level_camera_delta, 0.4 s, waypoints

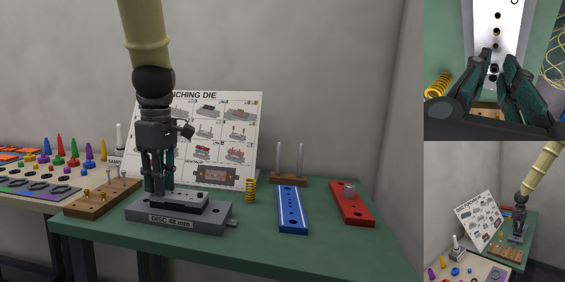R -119 238 553, 0 100 0, -49 0 -87, 20. Base. Camera 1114, 0 24 97, 100 0 0

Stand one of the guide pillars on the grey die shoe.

R507475502500501500500 B500500500
